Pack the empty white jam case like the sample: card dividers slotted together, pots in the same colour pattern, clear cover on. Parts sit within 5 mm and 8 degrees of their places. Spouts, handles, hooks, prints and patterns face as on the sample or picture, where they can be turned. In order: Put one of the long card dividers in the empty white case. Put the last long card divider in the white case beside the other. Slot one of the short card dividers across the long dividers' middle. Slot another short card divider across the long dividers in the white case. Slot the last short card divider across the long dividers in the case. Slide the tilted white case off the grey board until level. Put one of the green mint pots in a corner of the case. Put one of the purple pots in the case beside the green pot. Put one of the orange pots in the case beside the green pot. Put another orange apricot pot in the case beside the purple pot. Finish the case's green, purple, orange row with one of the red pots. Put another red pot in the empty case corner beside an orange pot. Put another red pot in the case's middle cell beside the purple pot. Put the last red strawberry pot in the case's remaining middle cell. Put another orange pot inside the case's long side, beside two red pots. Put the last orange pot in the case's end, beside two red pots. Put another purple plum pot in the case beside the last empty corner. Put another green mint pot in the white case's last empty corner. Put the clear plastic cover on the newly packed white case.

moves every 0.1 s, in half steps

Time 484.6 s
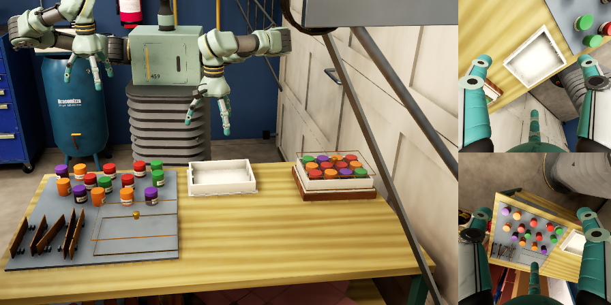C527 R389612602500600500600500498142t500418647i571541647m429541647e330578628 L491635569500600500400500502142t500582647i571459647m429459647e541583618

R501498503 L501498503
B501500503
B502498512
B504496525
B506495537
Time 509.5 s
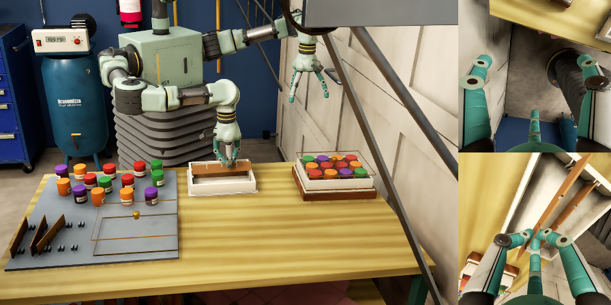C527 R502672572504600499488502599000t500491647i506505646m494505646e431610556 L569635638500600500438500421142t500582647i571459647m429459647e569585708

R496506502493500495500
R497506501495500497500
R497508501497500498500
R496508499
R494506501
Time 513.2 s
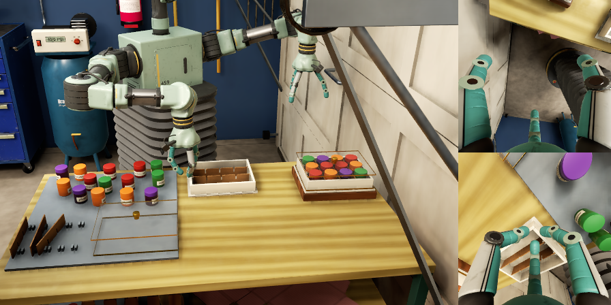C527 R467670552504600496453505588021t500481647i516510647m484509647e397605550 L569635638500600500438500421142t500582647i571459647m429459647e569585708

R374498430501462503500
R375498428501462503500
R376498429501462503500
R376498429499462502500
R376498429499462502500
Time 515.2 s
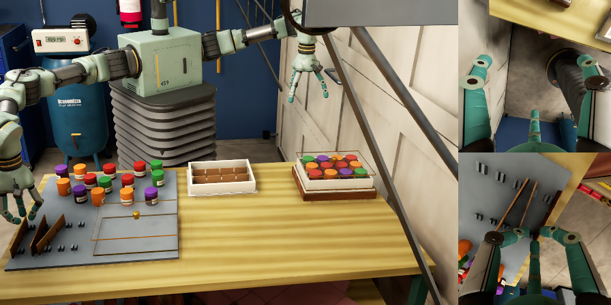C527 R365673493502600500400502497021t500481647i516510647m484509647e350605562 L569635637500600500438500421142t500582647i571459647m429459647e568586707

R455532477499472504500
R480522491499482502500
R493510500
hold
hold
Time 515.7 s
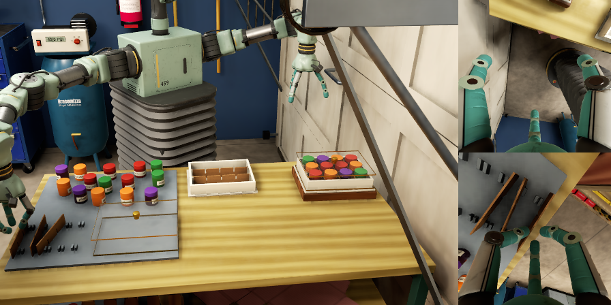C527 R360677490501600500401501487021t500481647i516510647m484509647e354608560 L569635637500600500438500421142t500582647i571459647m429459647e568586707

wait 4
R504494505
R505494506
hold
hold
hold
R501498503
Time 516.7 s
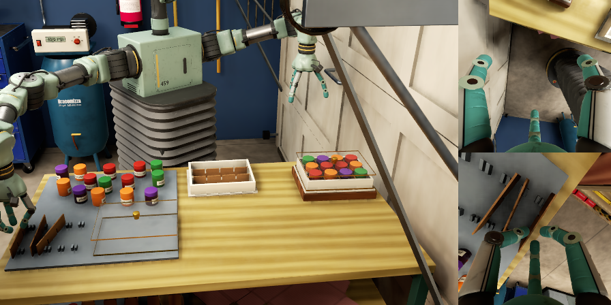C527 R361677491501600500401501487021t500481647i516510647m484509647e354607560 L569635637500600500438500421142t500582647i571459647m429459647e568586707

R502504504
R502512504501498503500
R502518504
R502518504
R499516504
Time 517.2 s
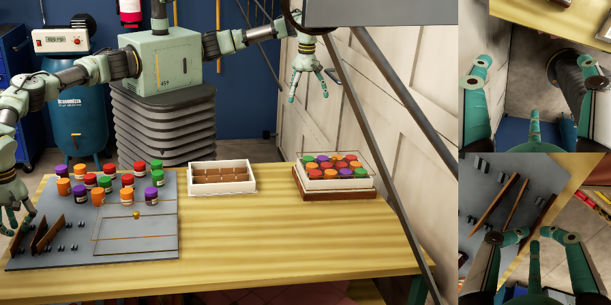C527 R361680491499600500401499486021t500481647i516510647m484509647e354609560 L569635637500600500438500421142t500582647i571459647m429459647e568586707

R499512504t500504500i496497500m504497500
R499510504t500505500i495497500
Rt500505500i495497500m505497500
R501502503t500505500i495497500m505497500
Rt500505500i495497500m505497500
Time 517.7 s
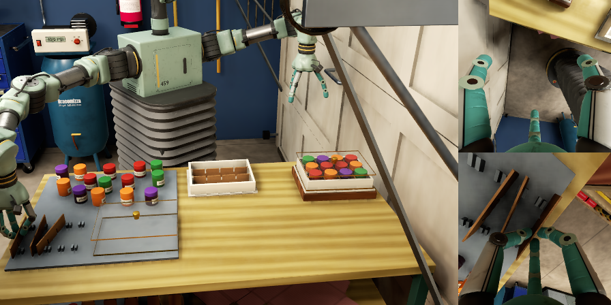C527 R361682491499600500401499486009t500487647i511506647m489506647e355610560 L569635637500600500438500421142t500582647i571459647m429459647e568586707

Rt500505500i495497500m505497500
Rt500500499i494496499m501499499
Rt500505497i493496496m506496496
Rt500510495i489492492m512493492
Rt500514492i486491488m516490489
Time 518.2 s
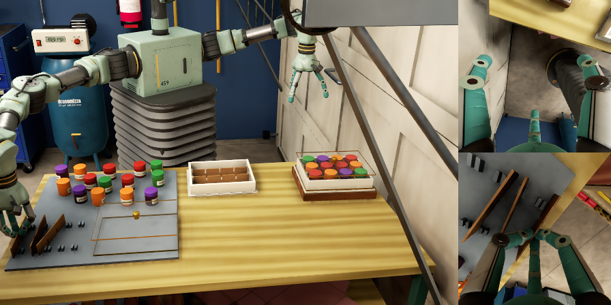C527 R361682491499600500401499486001t500489646i506504647m493504646e355610560 L569635637500600500438500421142t500582647i571459647m429459647e568586707

Rt500513493i486491490
R501484506t500513493
R501464506i485490490m515491490
R504434508
R512406511
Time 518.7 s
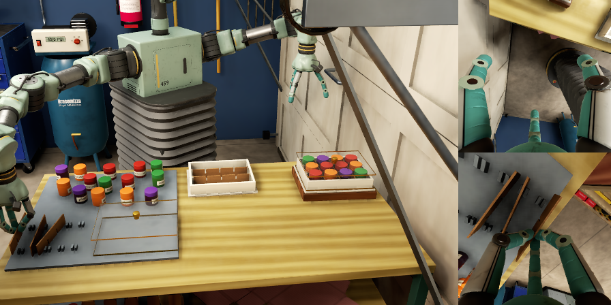C527 R361678491499600500401500486000t500491646i505504646m494504646e354608560 L569635637500600500438500421142t500582647i571459647m429459647e568586707

R536400525
R569418548
R597448567
R614474578
R619488582
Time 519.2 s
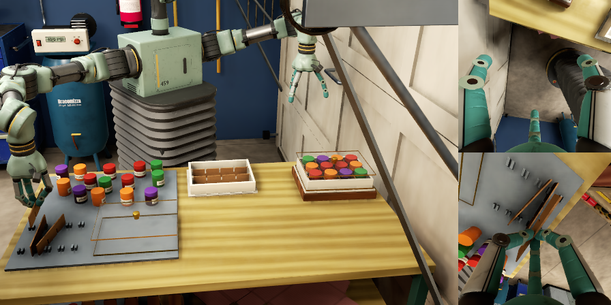C527 R376664500499600500401499486000t500490646i505504646m494504646e347603565 L569635637500600500438500421142t500582647i571459647m429459647e568586707

R621494581
R623496582
R623496582501502498500
R622496584
R620498583e543486476
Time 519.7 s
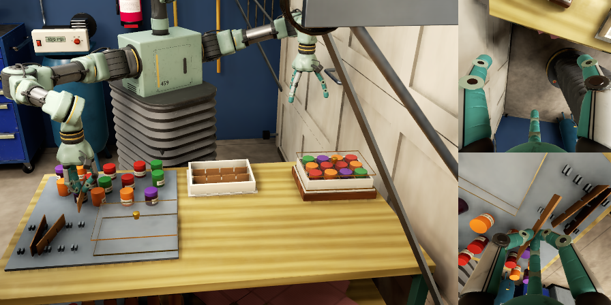C527 R402663517499600500401499487000t500490646i505504646m494504646e349602563 L569635637500600500438500421142t500582647i571459647m429459647e568586707

R620498583
R621496581
R621496581
R621498581
R621498581
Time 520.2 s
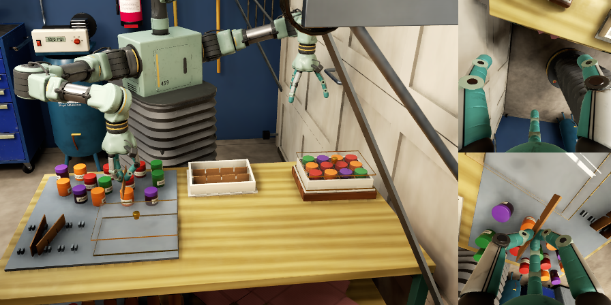C527 R427663533499600500401499487000t500490646i505504646m494504646e362599557 L569635637500600500438500421142t500582647i571459647m429459647e568586707

R619498582
R620496580
R620496580
R621496581
R620498583
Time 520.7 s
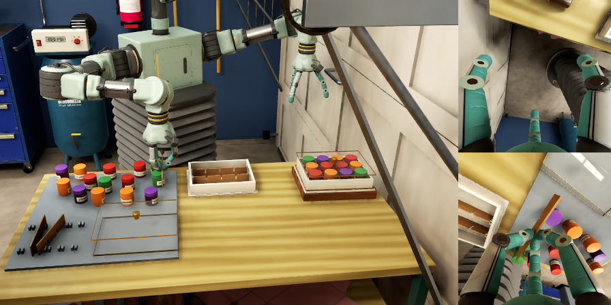C527 R453663550499600500401499487000t500491646i505504646m494504646e383598551 L569635637500600500438500421142t500582647i571459647m429459647e568586707

R620498583e628492494
R619498582e631498500
R620498580e632498509
R620500580
R613512576
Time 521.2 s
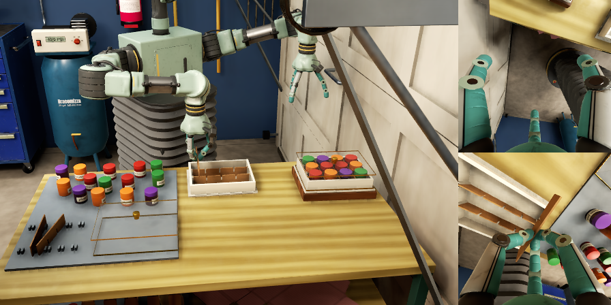C527 R479664566499600500401499487000t500491646i505504646m494504646e411597552 L569635638500600500438500421142t500582647i571459647m429459647e569585708

R603526569
R579540554
R547546535499502497500
R520538516
R504524505
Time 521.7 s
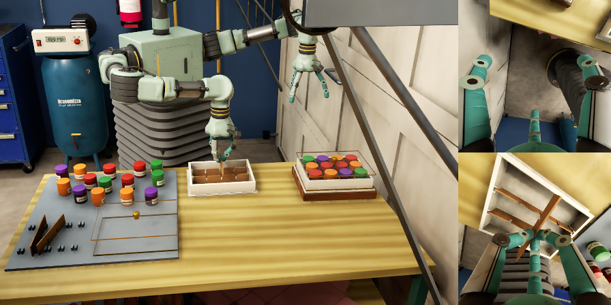C527 R495670577499600500401499488000t500491646i505504646m494504646e428602556 L570635638500600500438500421142t500582647i571459647m429459647e568586708

hold
hold
hold
hold
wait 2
R494498498
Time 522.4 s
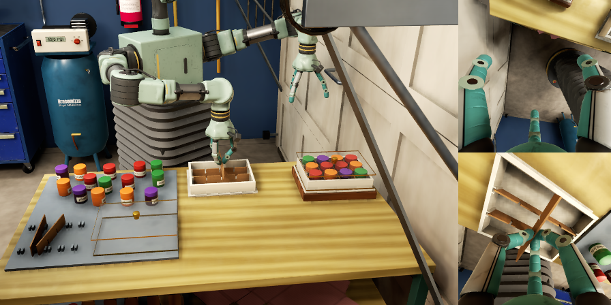C527 R495673577500600500401500488000t500491646i505504646m494504646e428603555 L569635638500600500438500421142t500582647i571459647m429459647e568586708

hold
R494498498
hold
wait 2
R497498501
R497502501
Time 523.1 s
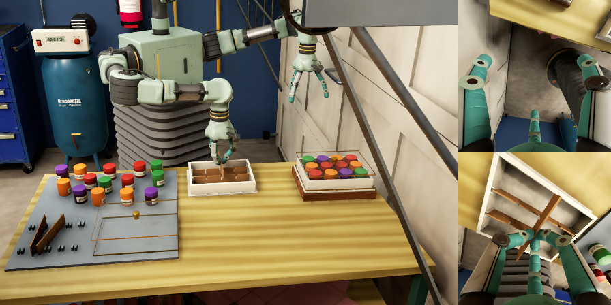C527 R495673577500600500401500488000t500491646i505504646m494504646e428603555 L569635638500600500438500421142t500582647i571459647m429459647e568586708

R497504501
R494508501498500499500
R494508501499500497500
R494510501
R497510501t500512494i485490488
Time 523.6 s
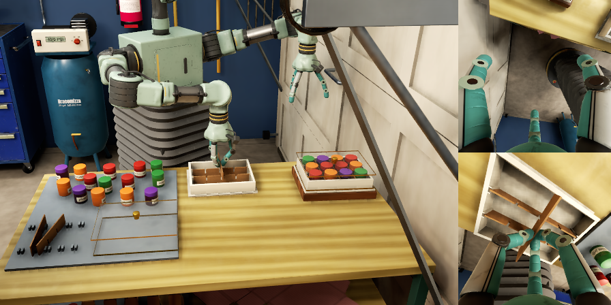C527 R494675577501600500401501488000t500490646i505504646m494504646e427605555 L569635638500600500438500421142t500582647i571459647m429459647e568586708

R497510501
R497510501
R497510501
R497510501
R497512501
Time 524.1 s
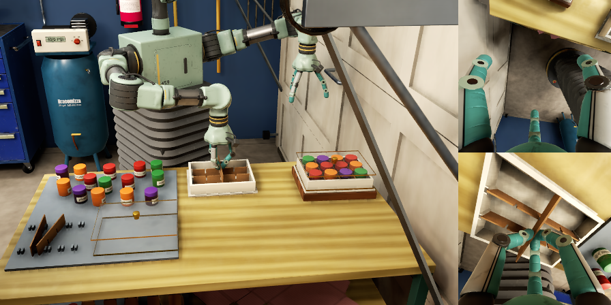C527 R494677577501600500401501488000t500490646i505504646m494504646e427607555 L569635638500600500438500421142t500582647i571459647m429459647e568586708

R497512501i486491490
R497512501
R497510501
R497510501
R497510501
